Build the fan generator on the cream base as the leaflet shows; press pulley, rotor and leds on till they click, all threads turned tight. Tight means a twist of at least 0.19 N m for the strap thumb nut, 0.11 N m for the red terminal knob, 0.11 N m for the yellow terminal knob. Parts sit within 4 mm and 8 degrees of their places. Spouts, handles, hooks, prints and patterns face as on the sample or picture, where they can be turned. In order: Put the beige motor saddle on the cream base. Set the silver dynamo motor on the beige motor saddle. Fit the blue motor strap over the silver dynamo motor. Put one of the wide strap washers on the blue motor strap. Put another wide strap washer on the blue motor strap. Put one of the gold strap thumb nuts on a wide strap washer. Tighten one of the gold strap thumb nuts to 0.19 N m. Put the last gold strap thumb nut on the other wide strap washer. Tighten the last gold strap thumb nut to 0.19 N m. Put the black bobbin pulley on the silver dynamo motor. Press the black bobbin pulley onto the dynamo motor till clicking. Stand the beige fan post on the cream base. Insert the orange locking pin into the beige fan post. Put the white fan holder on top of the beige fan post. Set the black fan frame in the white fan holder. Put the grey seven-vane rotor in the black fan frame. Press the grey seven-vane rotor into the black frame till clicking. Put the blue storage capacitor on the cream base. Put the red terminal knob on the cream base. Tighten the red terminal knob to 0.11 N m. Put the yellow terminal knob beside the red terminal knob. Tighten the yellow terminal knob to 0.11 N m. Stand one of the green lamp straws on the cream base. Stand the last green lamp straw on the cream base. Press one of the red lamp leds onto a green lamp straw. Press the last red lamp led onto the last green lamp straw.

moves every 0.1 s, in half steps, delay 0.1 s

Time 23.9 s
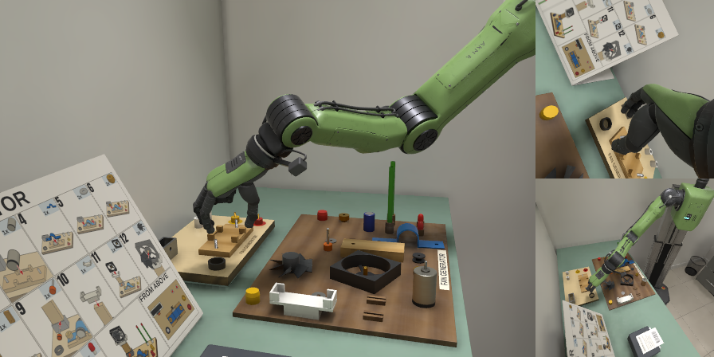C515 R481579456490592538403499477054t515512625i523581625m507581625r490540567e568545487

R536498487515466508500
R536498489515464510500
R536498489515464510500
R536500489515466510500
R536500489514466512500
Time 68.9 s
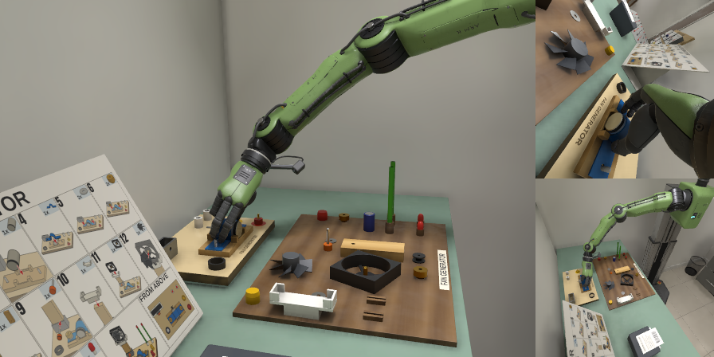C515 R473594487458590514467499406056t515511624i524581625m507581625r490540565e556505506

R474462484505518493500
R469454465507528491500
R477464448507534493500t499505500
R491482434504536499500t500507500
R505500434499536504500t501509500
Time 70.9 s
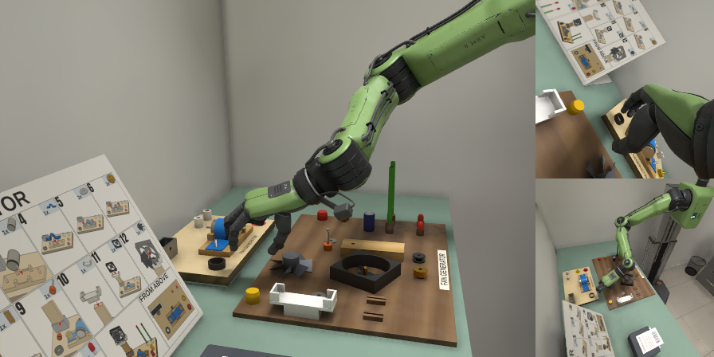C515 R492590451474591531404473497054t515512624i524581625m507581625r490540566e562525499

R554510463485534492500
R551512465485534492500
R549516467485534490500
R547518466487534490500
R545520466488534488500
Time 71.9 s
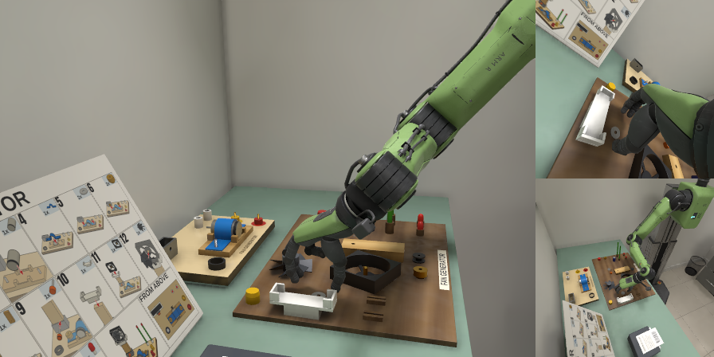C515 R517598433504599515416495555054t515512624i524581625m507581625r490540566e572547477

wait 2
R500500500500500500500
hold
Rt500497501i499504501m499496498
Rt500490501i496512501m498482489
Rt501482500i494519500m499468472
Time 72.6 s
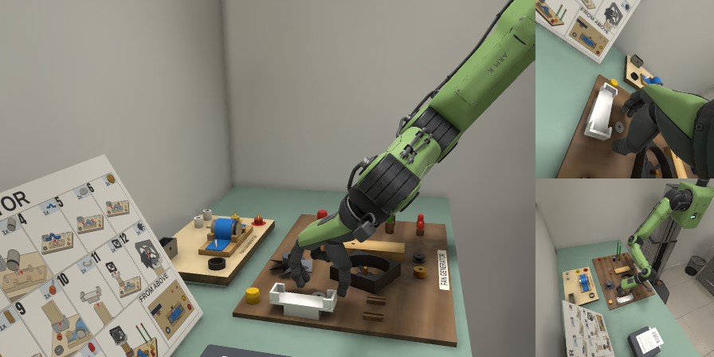C515 R517598432505599515417495555057t514508625i523587627m506575622r490540566e572547476

Rt501480498i494519497m500468458
Rt501485498i495512497m502483464
Rt500493498m501494478
hold
Rm500499496
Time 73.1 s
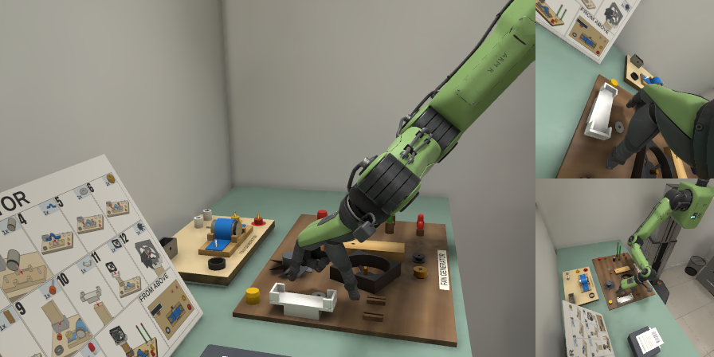C515 R517598432505599515416495555071t515488623i516605624m506544577r490540566e572547476

hold
Rm500500499
R502498500
R502494500
R500488500e500488500
R500486500e500484500
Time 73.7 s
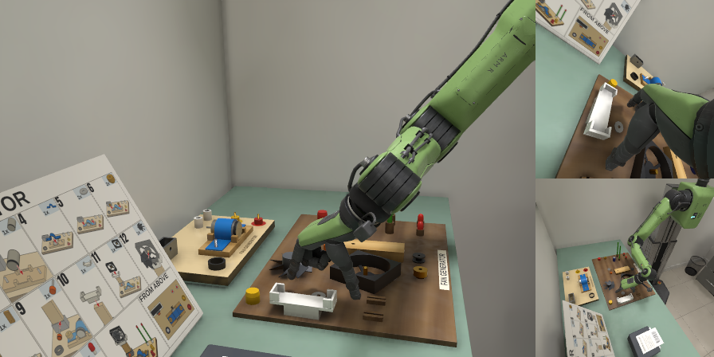C515 R517598432504599515417495555071t515488623i515605624m506544574r490540566e572546476

hold
hold
hold
hold
hold
hold
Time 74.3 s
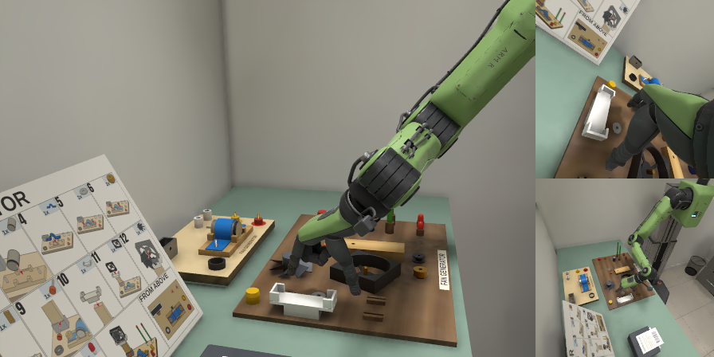C515 R517596432504599515416495555071t515488623i515605624m506544574r490540566e572545476

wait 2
R500502500
R500510500e500512500
R500522500e500524500
R500524500e500526500
R500514500e500516500
hold
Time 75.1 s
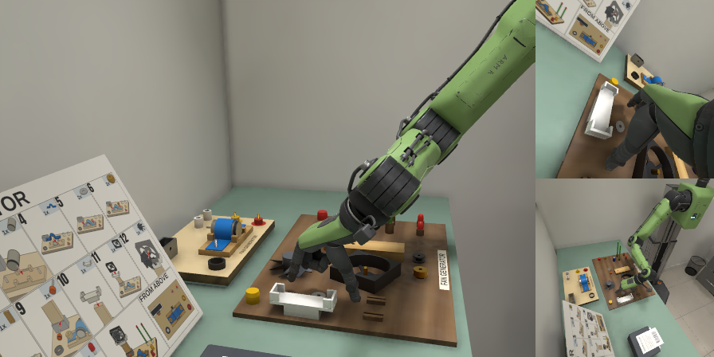C515 R517600432504599515416495555071t515488623i515605624m506544574r490540566e572549476

hold
hold
hold
hold
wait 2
R499494504505492497500t500513502i500493502
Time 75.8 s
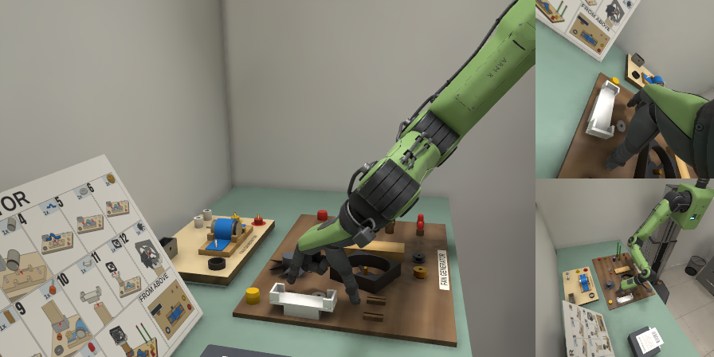C515 R517600432504599515416495555071t515488623i515605624m506544574r490540566e572549476

R497490508511482493500t500516500i500488502
R494486511516474490500t500516497i500488501
R492486511518472490500t500511491i500493499
R492486511515474492500t501512484
R495488509513480494500t501510486i500493489
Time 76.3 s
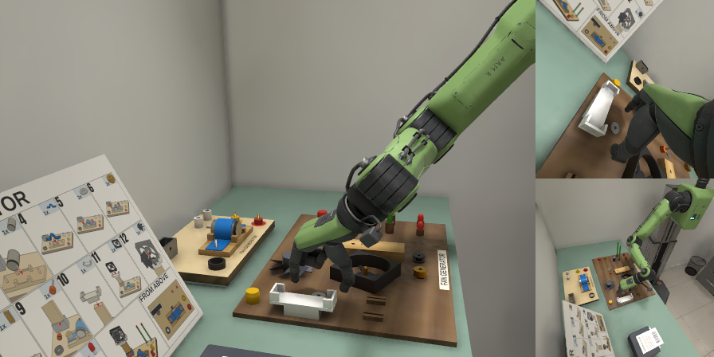C515 R516598435507596528408496538043t516508618i515590626m506544574r490540566e570547479

Rt500511491i500489483
R500498502502496498500t500504497i501490484
Rt500504499i501491491
R500498500500500500500t500503499i499501502
Rt500502499i500499499
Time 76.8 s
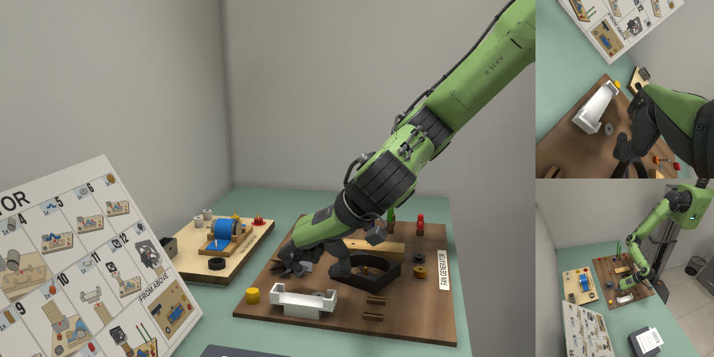C515 R515596436507594533405496531024t516520607i516575608m506544574r490540566e570547479

R500502500t500499500i501497498
R500514500t500501500i501492496m500500498r500500499
R500526502498500498500t500500501i500497499m501500500r500500501
R501534504496498497500t500501500i500499500m501500500r500500501
R501536504496498497500i499502501m500500501
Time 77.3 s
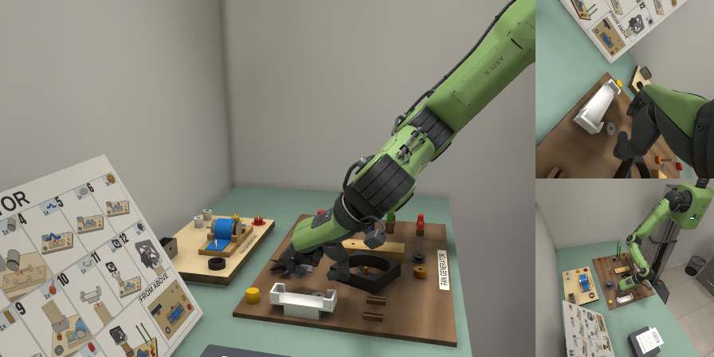C515 R515600437508595532405497531021t516521607i517571607m507544573r490540566e571548479

R501534504i500501501
R502528502498500498500i500501500
R502522502498500498500
R502516500
hold
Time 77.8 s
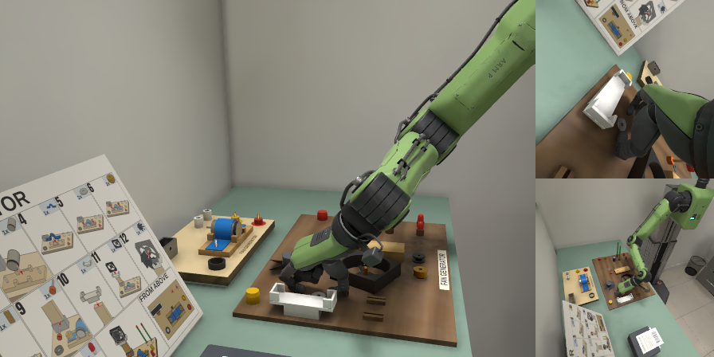C515 R515607438509595530405500531021t516522606i517572607m506544574r490540566e573549479

Rt500499500
R500508500t501505500i500496501
hold
Rt501504500
Ri500496501
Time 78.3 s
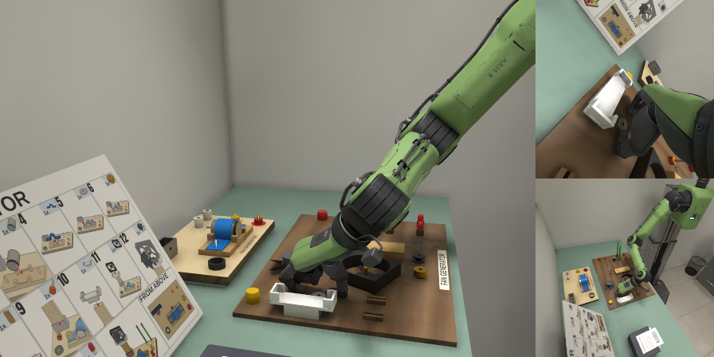C515 R515607438509595529405500531017t517525606i517571606m506544574r490540566e573549479

hold
Rt500502500i500496501
Rt501502501
Rt501503501i500496502
hold
Rt501503500i500496501
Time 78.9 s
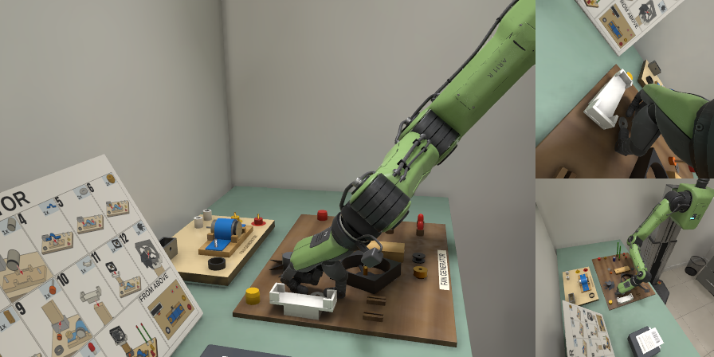C515 R515607437509595529405500531012t516528606i517566607m506544574r490540566e573549479

Ri500496501
Rt501502500
Rt500502500i500496501
Rt500503500i500496501
Rt501499500i500500501
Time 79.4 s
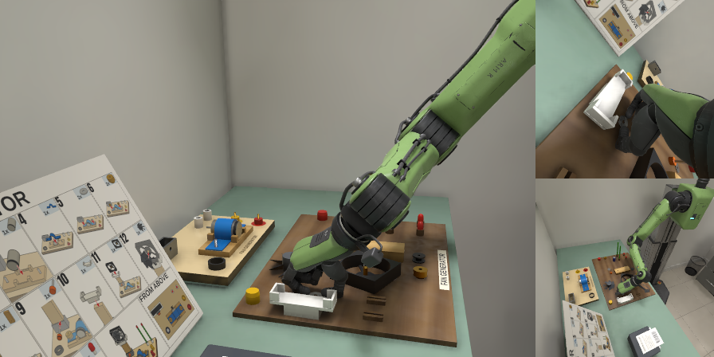C515 R515607437509595529405500531008t517531606i518563607m506544574r490540566e573549479

Rt501501499i500498500m500500499r500500498
Rt501502499i501497499m500500497r500500497
Rt501503499
Rm500500497r500500497
Rm500500497r500500497
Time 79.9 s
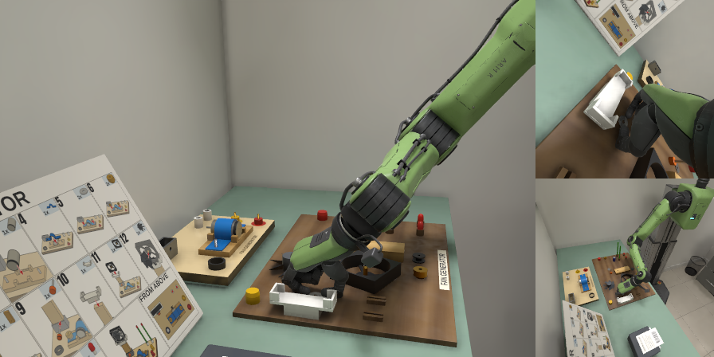C515 R515607437509595529405500531008t517531606i518564606m506544571r490540562e573549479

Rm500500497
Rm500500497r500500497
hold
R502500500500504500500m500500497r500501498
R500488498502510500500
R500472498502514502500
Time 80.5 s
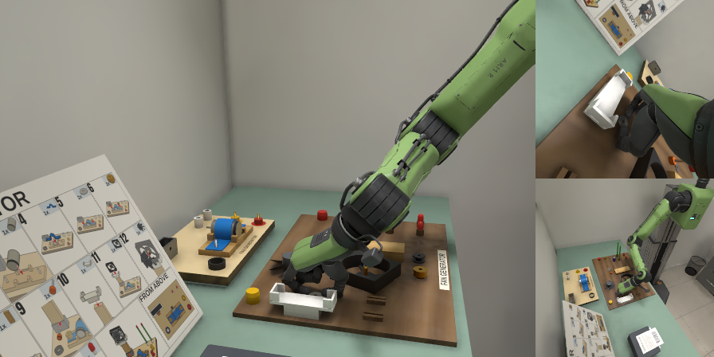C515 R515607437509595529405500532008t518531606i518563607m506544566r490541559e573549478

R500454498503514505500t500502500m500501499r500501499
R502446498505510505500t500501500i500498500m500500501r500501500
R500448500506504503500m500500502r500500501
R500466500t500502499i500498500r500500502
R500484500502500500500i500497499m500500502
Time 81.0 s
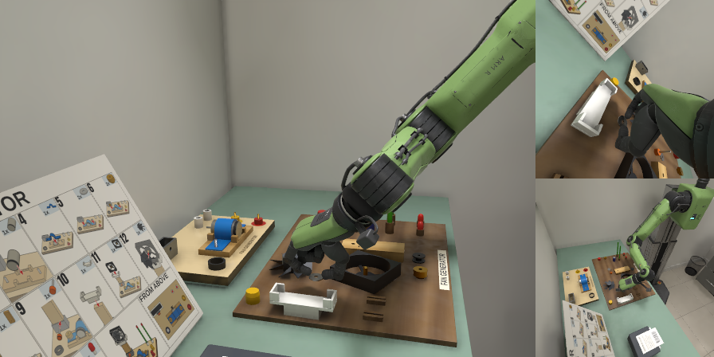C515 R515595437509594532408495540008t518531606i518563608m506544566r490542559e569547477

hold
hold
hold
B500500495
B500500481
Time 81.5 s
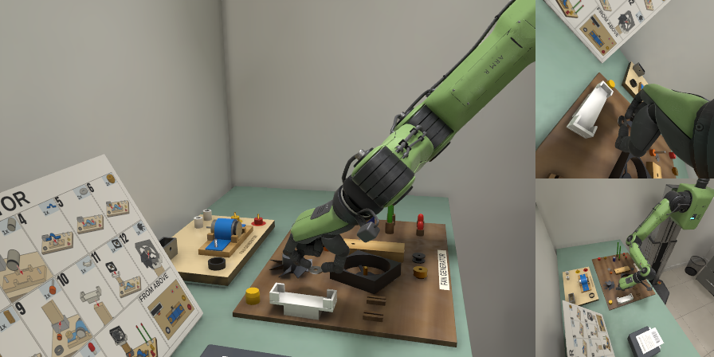C515 R515594437509594532408495540008t518531606i518563608m506544568r490542560e569546478

R500500502 B500500463
B500500453
B500500456
B500500471
hold
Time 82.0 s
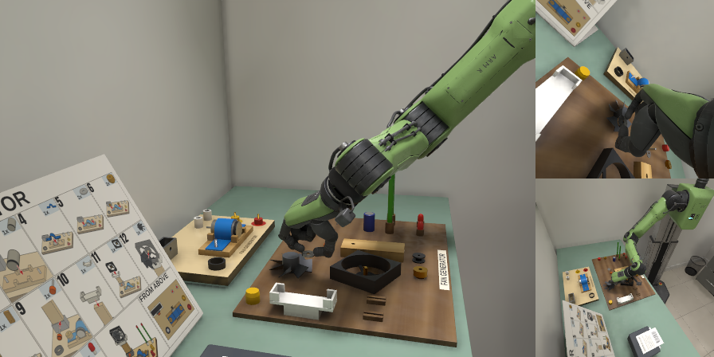C515 R514595458513594530414495551008t518531606i518563608m506544568r490542560e573546491

hold
hold
hold
hold
hold
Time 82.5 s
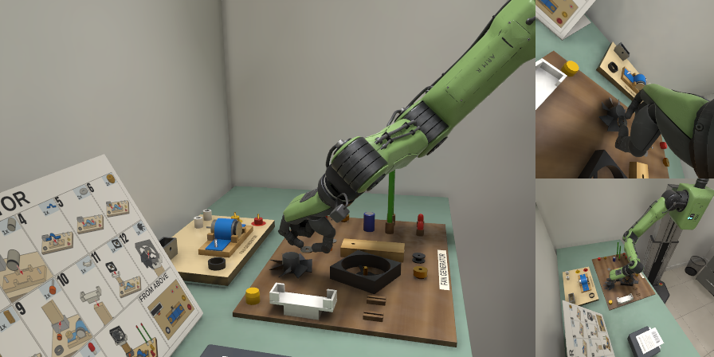C515 R514595458513594530415495552008t518531606i518563608m506544568r490542560e573546491

hold
hold
R500490500e500490500
R500474500e500476500
R500460500e500462500
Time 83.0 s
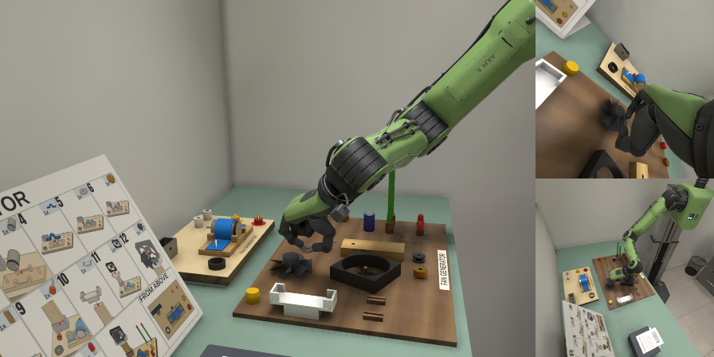C515 R514593458513594530415495552008t518531606i518563608m506544568r490542560e573544491

R502458500e500458500
R502466500e500466500
R502484500
R500496500
hold
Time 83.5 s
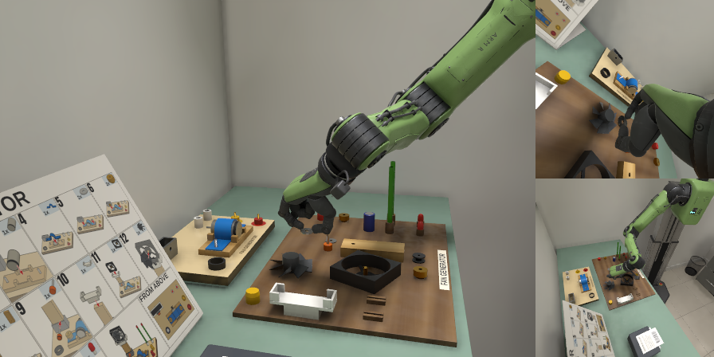C515 R514586458513594530415495552008t518531606i518563608m506544568r490542560e573537491

hold
hold
R471506508502500498500
R437512519505498495500
R409518528505498493500
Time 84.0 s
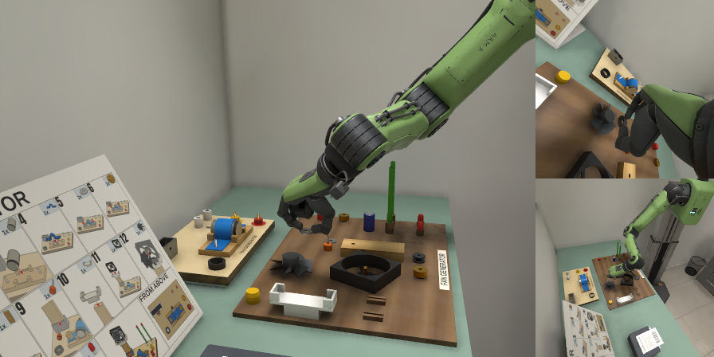C515 R510586459514594531415495552008t518531606i518563608m506544568r490542560e570536489

R398518534503496492500
R393516542501494494500
R395514546496492497500t499503499i501496498
R401514547492490501500m500500499
R407514545489490505500t499504499i501495498m500500498r500500499
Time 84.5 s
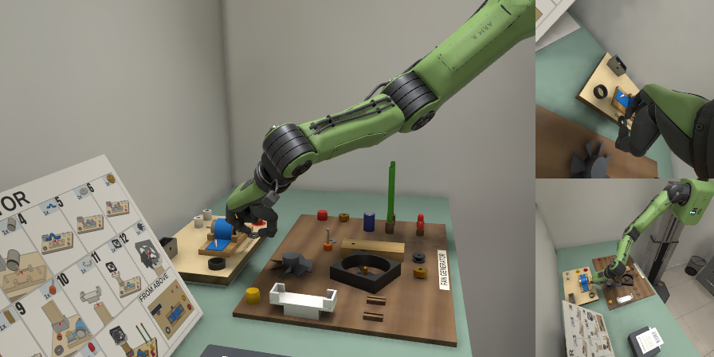C515 R482591471518593532412501547008t517531607i518563608m506544568r490542560e560529477

R426512538489490507500r500500498
R447508531491490507500m500500498
R471502518495492505500r500501498
Rm500501499
Rt500503498i500497498
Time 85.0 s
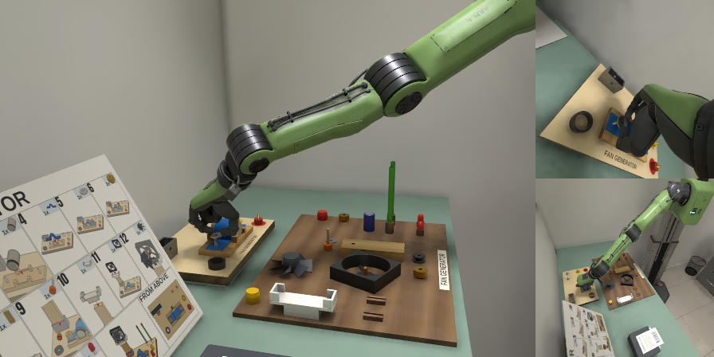C515 R470593477513595528409501542008t516530607i518562608m506544565r490542558e554522471

Rm500500501r500499502
R500502500m500499502
R500508500t501503499e500508500
R500518498m500500502r500500501e500520500
R502524498e502526500
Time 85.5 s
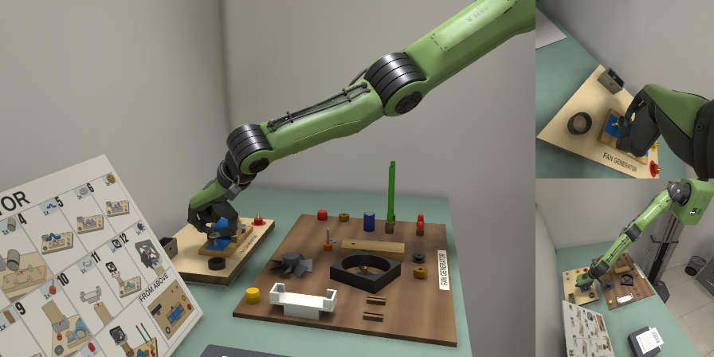C515 R470595477513595528409500541008t517530607i518562607m506544567r490542559e554524472

R500516498e500518500
hold
R500498500
hold
hold
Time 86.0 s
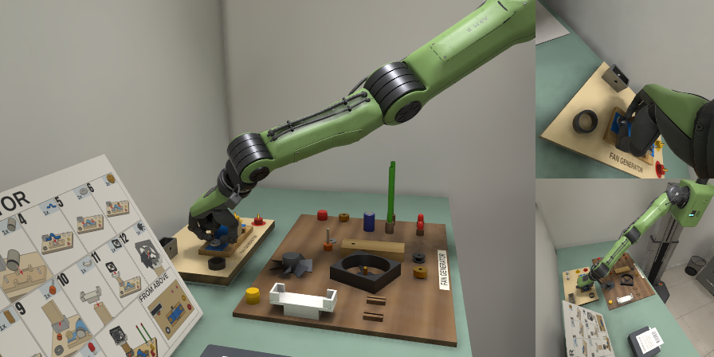C515 R470597477513595528409500541008t517530607i518562607m506544568r490542560e554526472

hold
R500504500
R500510500e500512500
R500514498e500516500
R500510500
hold
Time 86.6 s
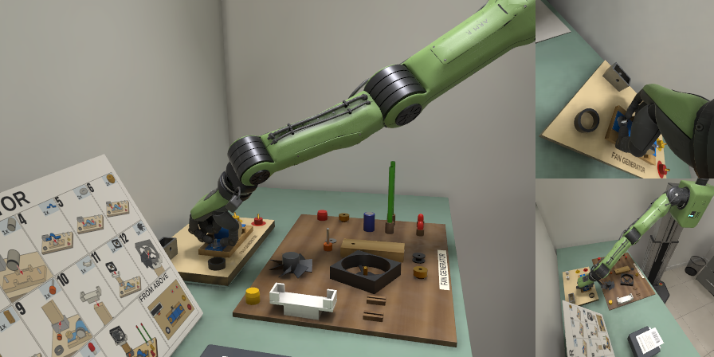C515 R470599477513595528409500541008t517530607i518562607m506544568r490542560e554528472

hold
hold
Rt500501499i500499499
Rt499500500i500499500
R500500500t500498500i500502500
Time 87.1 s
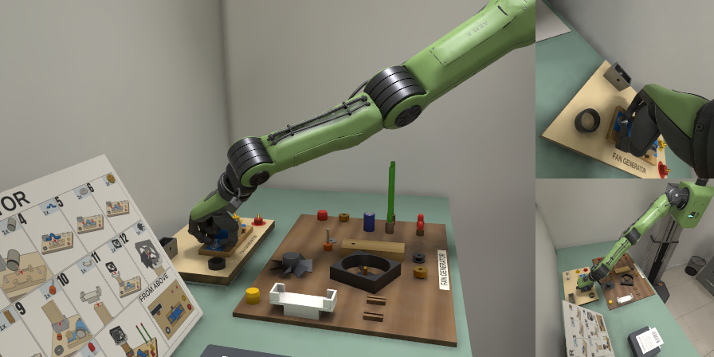C515 R470599477513595528409500541008t517530607i518563607m506544568r490542560e554528472

Rt500496500i500503500
Rt500495500i499505500
Rt500493500i499508500m500500502r500499502
Rt500494500i499509500m500499504r500499504
Rm500499505r500499505
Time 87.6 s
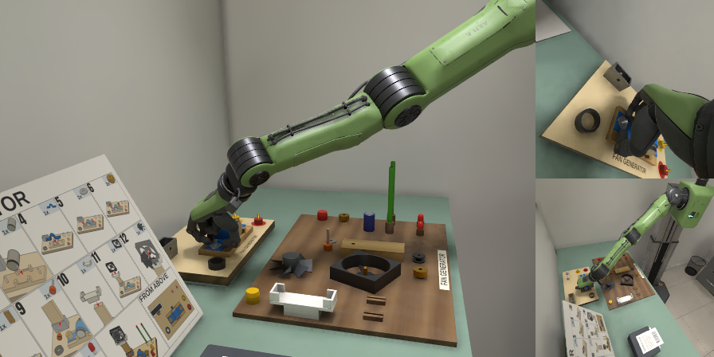C515 R470599477513595528409500541020t517522607i517571607m506544570r490541562e554528472

Ri500502501m500500504
Rr500500502
Rr500500501
Ri500499500m500500501
Rr500500501
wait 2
R500494500e500494500
R500486500e500488500
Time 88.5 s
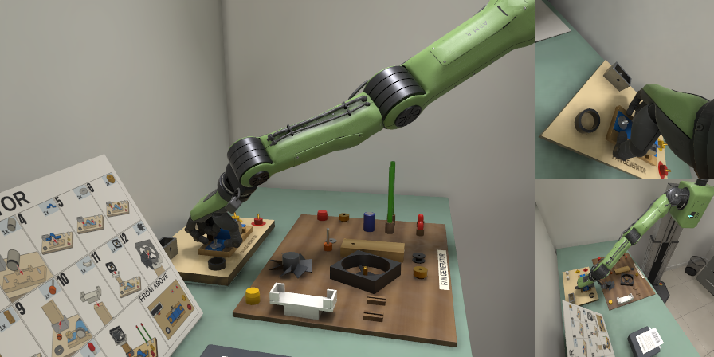C515 R470598477513595528409500541022t517521607i517573608m506544574r490541566e554528472

R500484500e500486500
Re500492500
hold
hold
hold
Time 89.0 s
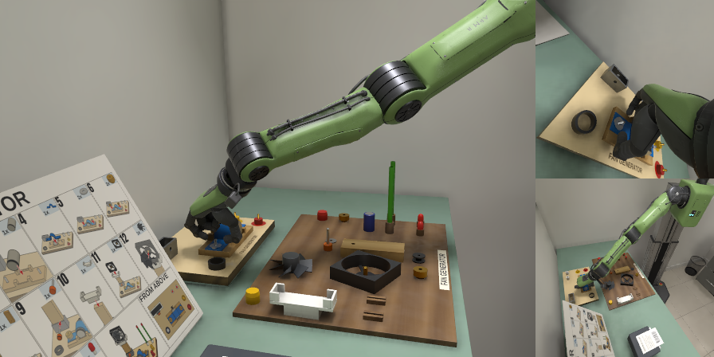C515 R470597477513595528409500541022t517521607i517573608m506544574r490541566e554526472

hold
R499480494502500500500
R496462487502502498500
R494454485504502499500
R496458487
R499474494
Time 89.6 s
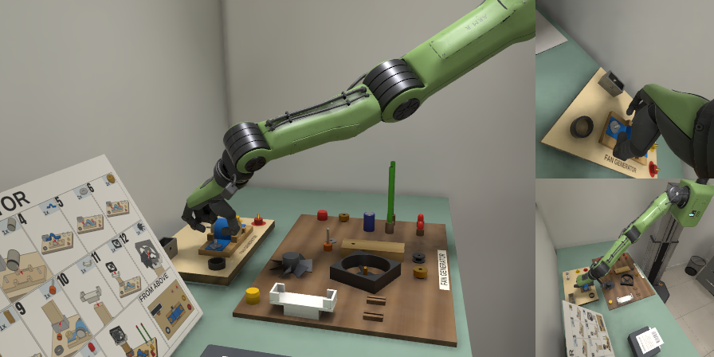C515 R469590475514595529409500542022t517521607i517572608m506544574r490541566e553525473

hold
hold
hold
B500500495
B500500481
B500500462
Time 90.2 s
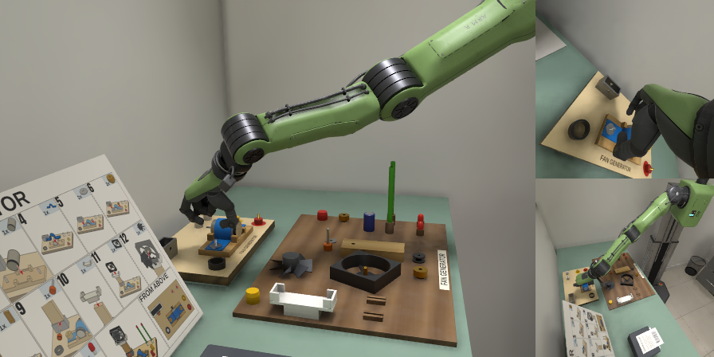C515 R469588478514594530410500544022t517521607i517572608m506544574r490541566e554525475

R499500506 B500500447
B500500441
B500500446
R502500498 B500500460
B500500480
